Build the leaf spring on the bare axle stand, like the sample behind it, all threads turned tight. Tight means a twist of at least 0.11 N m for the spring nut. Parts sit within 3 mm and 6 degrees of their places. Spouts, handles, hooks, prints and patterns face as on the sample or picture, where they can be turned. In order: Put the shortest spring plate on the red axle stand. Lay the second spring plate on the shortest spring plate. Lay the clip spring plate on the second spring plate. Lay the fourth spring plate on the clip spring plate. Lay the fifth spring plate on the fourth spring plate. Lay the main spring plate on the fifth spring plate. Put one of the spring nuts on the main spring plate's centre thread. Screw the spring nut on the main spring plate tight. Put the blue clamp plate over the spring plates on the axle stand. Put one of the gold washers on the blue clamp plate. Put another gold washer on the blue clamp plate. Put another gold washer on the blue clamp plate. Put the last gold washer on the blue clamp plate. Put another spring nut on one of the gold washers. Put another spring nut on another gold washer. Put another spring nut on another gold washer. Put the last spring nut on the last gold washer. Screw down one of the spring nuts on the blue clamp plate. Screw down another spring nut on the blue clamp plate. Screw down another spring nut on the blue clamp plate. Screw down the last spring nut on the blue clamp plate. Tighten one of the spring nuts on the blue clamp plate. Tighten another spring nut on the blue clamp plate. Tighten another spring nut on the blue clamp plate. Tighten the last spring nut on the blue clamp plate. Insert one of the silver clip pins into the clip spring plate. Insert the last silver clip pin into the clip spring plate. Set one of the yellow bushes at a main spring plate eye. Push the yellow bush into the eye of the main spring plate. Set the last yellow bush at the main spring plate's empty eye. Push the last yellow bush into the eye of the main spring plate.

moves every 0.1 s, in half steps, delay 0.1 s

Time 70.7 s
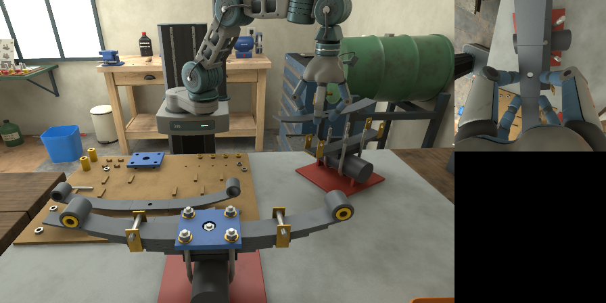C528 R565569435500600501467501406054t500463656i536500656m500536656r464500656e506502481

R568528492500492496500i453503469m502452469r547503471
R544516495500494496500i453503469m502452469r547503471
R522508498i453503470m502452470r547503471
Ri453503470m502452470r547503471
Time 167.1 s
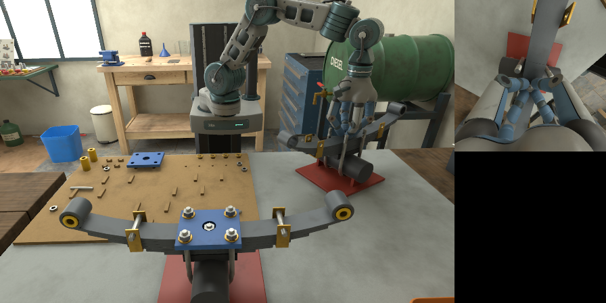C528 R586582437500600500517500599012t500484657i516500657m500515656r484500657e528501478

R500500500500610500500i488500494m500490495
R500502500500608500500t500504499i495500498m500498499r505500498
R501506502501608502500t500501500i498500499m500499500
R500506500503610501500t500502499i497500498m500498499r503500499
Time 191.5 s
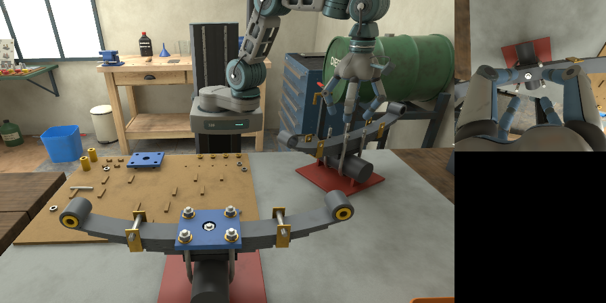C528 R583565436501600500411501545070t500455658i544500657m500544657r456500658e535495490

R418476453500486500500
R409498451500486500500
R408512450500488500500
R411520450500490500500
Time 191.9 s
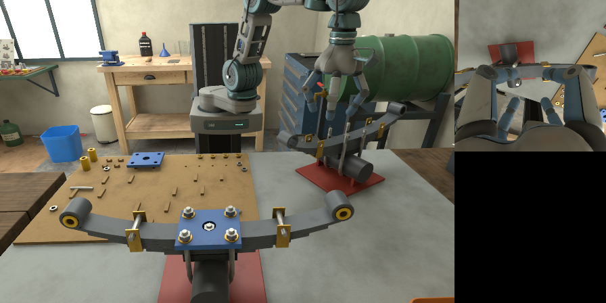C528 R563562425501600500406500534071t500455658i545500657m500545657r455500658e524493486

R420538457500490500500
R435554466500492500500
R460562478
R482558490498498501500
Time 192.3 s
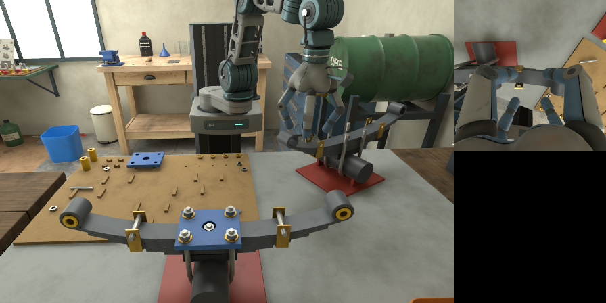C528 R550570418501600501404501529071t500455658i545500657m500545657r455500658e519494483

R496542498
R500522500
R500508500
hold
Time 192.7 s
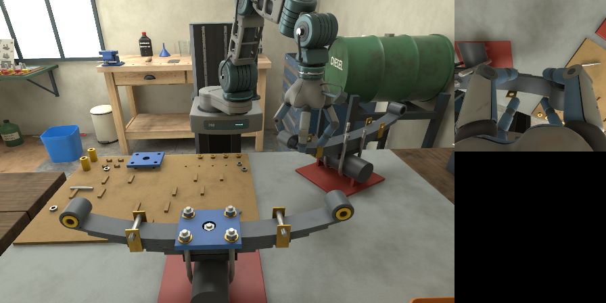C528 R549578417500600500404500528072t500454658i545500657m500545657r454500658e519494481

hold
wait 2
R501512502
R501522502
R500516500
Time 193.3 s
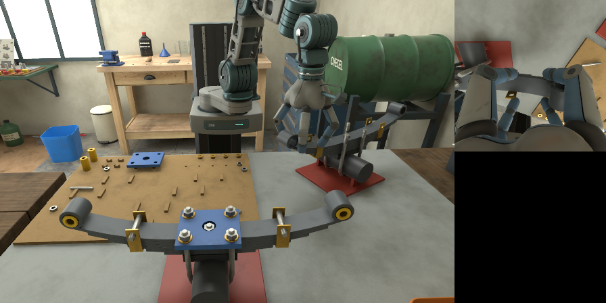C528 R549579417500600500404500528072t500454658i545500657m500545657r454500658e519494481

Rt500501499r501500499
hold
hold
Rt500501500i495500500m500495500
Rt500499500r499500500
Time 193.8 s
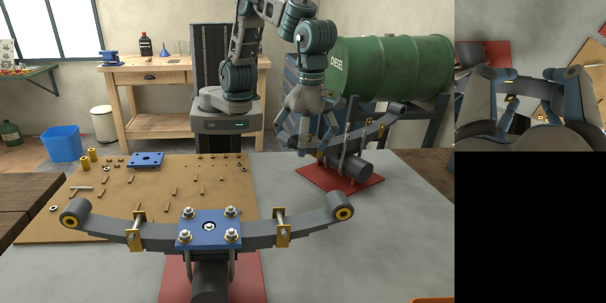C528 R549581417500600500404500528072t500454657i545500657m500545657r454500657e520494480

hold
Ri496500500m500495500
Ri495500500m500495500
Ri501500500m500495500
Rt500504499i494500498m500494498r506500499
Rt500512497i482500494m500482494r519500496
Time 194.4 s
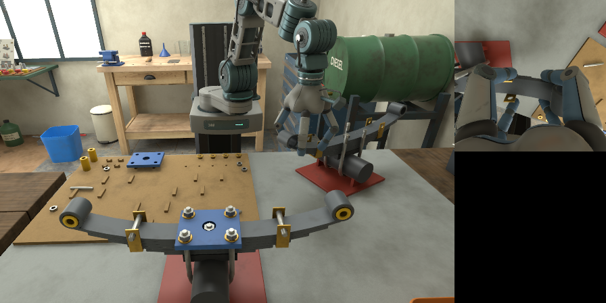C528 R549581417500600500404500528067t500453657i541500658m500539658r453500657e520494480

Rt500520495i471500489m500472488r529500491
R500500500t500520495i470500488m500470487r529500490
Rt500518495
hold
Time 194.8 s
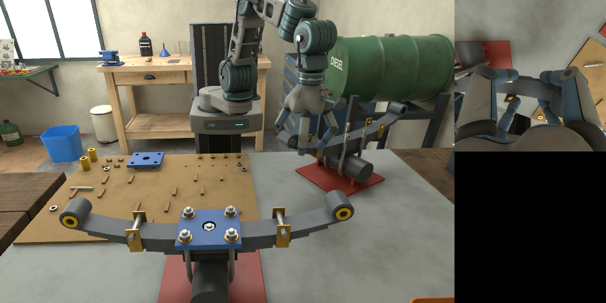C528 R549581417500600500404500528060t500457656i538500657m500536657r457500657e520495480

R500498500501500502500m500472488
hold
R500500500500500500500
hold
hold
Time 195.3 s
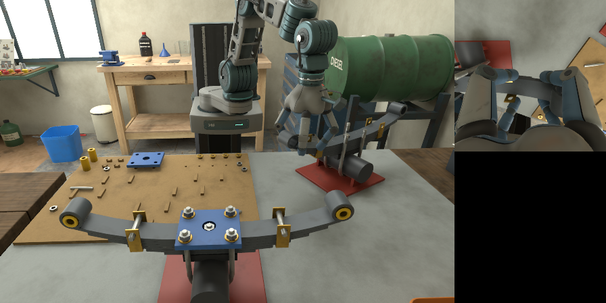C528 R549581417500600500404500528060t500457656i538500657m500536657r457500657e520495480

hold
R501498497500498500500
hold
hold
hold
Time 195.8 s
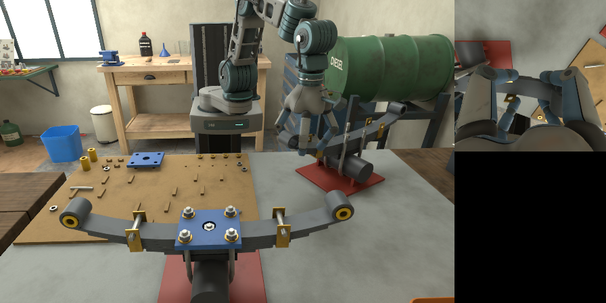C528 R549581417501600500404500527060t500457656i538500657m500536657r457500657e520495480

R501500497
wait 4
Rt500509498i485501495m500486495r515501496
Rt500501500i501500500m500499500r499500500
Rt500498500i502500500m500502500r498500500
Rt500497500i503500500m500502500r498500500
Ri501500500
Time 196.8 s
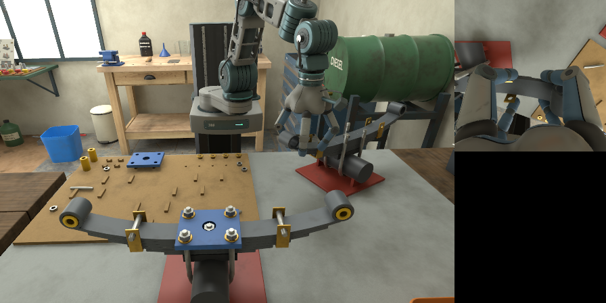C528 R549581417501600500404500527066t500454656i541500657m500539657r454500657e520495479

hold
R502486499
R502460499
R500444500
R498442501t500502500
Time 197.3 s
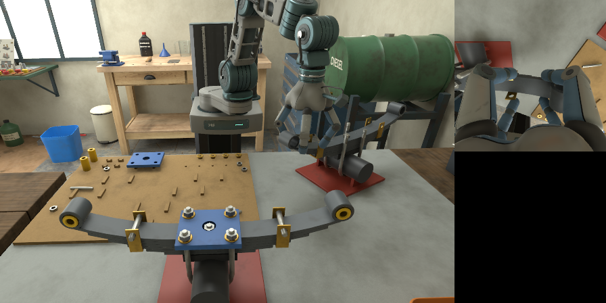C528 R549576417501600500404500527067t500453656i541500657m500539657r454500657e519494481

R500458500i504500500m500506500r501500500
R500480500t500501500i505500500
Rt500500501m500506500r500500501
Rt500499501
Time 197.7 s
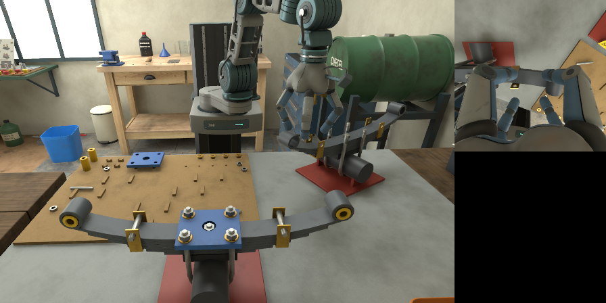C528 R549568417501600500404501527069t500455656i544500657m500543657r454500657e519494482

hold
Rt500497501i505500501m500503501r495500501
Rt500486503i521500503m500514503r482500502
Rt500472504i552500497m500531504r454500499
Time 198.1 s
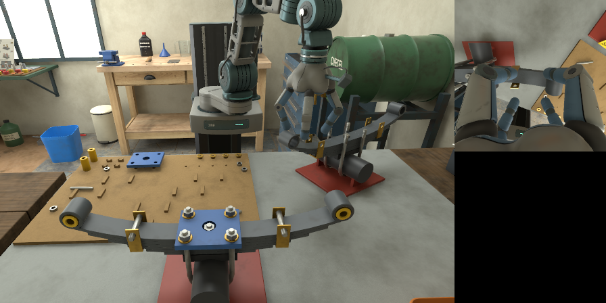C528 R549568417500600500404500527080t500450659i551500658m500549658r449500659e519494482

Rt500463501i559500491m500538501r436500487
Rt500467497i557500480m500536497r441500480
Rt500479496i531500485r468500486
Ri517500488r485500490
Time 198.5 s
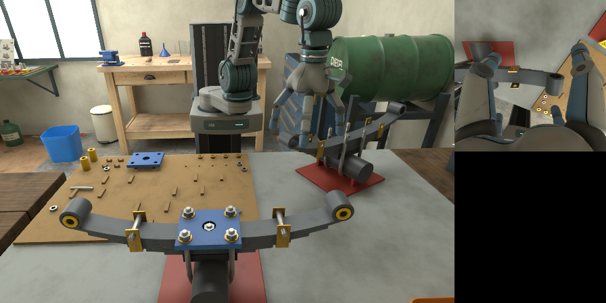C528 R549568417500600500404500527154t500413659i611500649m500586659r389500648e519494482

Ri509500492r491500493
hold
R500498500500496500500t500512500m500488500
R500496500500490500500r498500498
